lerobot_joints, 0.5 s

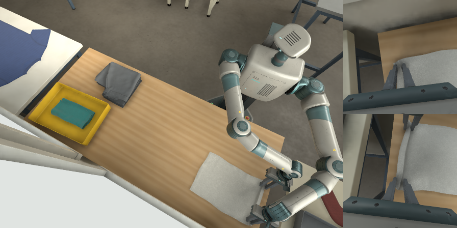R joints 86 -21 -95 61 69 -84 90, 623 268 818, 34 -3 -94, -10 -99 0, 24. L joints 89 28 -99 64 82 -64 33, 844 240 818, 34 -4 -94, -10 -100 0, 18. Torso joints 607. Base. Camera 879 -266 1986, -35 -15 -92, -42 91 1
{"right_j1.pos": 86.4, "right_j2.pos": -21.4, "right_j3.pos": -95.5, "right_j4.pos": 61.0, "right_j5.pos": 68.8, "right_j6.pos": -84.3, "right_j7.pos": 90.3, "right_grip.pos": 19, "left_j1.pos": 89.2, "left_j2.pos": 28.5, "left_j3.pos": -98.7, "left_j4.pos": 64.3, "left_j5.pos": 82.3, "left_j6.pos": -64.1, "left_j7.pos": 33.3, "left_grip.pos": 14, "t1.pos": 607.5, "forward.pos": 0.0, "left.pos": 0.0, "turn_left.pos": 0.0}

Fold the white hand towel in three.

{"right_j1.pos": 86.1, "right_j2.pos": -19.4, "right_j3.pos": -95.6, "right_j4.pos": 64.1, "right_j5.pos": 68.4, "right_j6.pos": -84.5, "right_j7.pos": 91.4, "right_grip.pos": 3, "left_j1.pos": 89.0, "left_j2.pos": 27.6, "left_j3.pos": -98.6, "left_j4.pos": 64.5, "left_j5.pos": 81.8, "left_j6.pos": -64.2, "left_j7.pos": 34.5, "left_grip.pos": 4, "t1.pos": 607.0, "forward.pos": 0.0, "left.pos": 0.0, "turn_left.pos": 0.0}
